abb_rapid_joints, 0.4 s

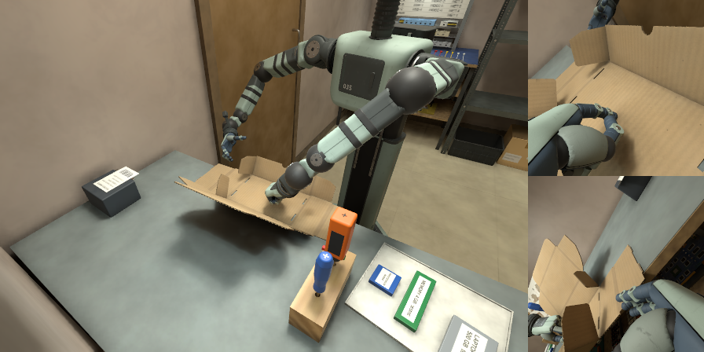R joints 21 70 112 79 -25 -54 3, 432 -298 851, 0 97 23, 90 10 -43, 81, tips 13 -11 103, 17 90 104, 3 89 105, -10 90 102. L joints 103 10 33 79 1 -32 -76, 495 29 813, -21 5 -98, -18 98 9, 0, tips 28 -66 80, 24 -92 102, 5 -33 54, -9 -32 50. Torso joints 722. Base. Camera 927 461 1391, -51 -61 -61, -76 65 -2
T_ROB_R: MoveAbsJ [20.7,69.8,111.7,78.9,-24.9,-54.4,3.4], vmax, fine, tool0;
T_ROB_R: g_MoveTo 80.6;
T_ROB_R: Set_thumb [12.8,-10.7,103.2];
T_ROB_R: Set_index [17.4,89.6,104.0];
T_ROB_R: Set_middle [3.4,89.3,105.1];
T_ROB_R: Set_ring [-10.4,89.7,101.9];
T_ROB_L: MoveAbsJ [103.3,10.4,32.5,78.6,0.9,-31.6,-76.0], vmax, fine, tool0;
T_ROB_L: g_MoveTo 0.0;
T_ROB_L: Set_thumb [27.6,-65.6,79.8];
T_ROB_L: Set_index [24.3,-92.2,102.0];
T_ROB_L: Set_middle [4.6,-33.3,53.6];
T_ROB_L: Set_ring [-8.6,-32.0,49.7];
Set_torso [721.6];
Set_base [0.0,0.0,0.0];

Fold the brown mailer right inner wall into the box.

T_ROB_R: MoveAbsJ [15.9,59.0,115.0,67.4,-31.2,-55.0,10.5], vmax, fine, tool0;
T_ROB_R: Set_thumb [12.6,-10.2,103.0];
T_ROB_R: Set_index [17.4,89.6,104.2];
T_ROB_R: Set_middle [3.4,89.4,105.1];
T_ROB_R: Set_ring [-10.4,89.9,101.8];
T_ROB_L: MoveAbsJ [102.7,8.6,31.5,77.7,2.6,-31.8,-75.7], vmax, fine, tool0;
T_ROB_L: Set_thumb [27.5,-65.8,79.7];
T_ROB_L: Set_index [22.0,-77.6,105.8];
T_ROB_L: Set_ring [-8.8,-31.5,50.4];
Set_base [-0.1,0.2,0.0];
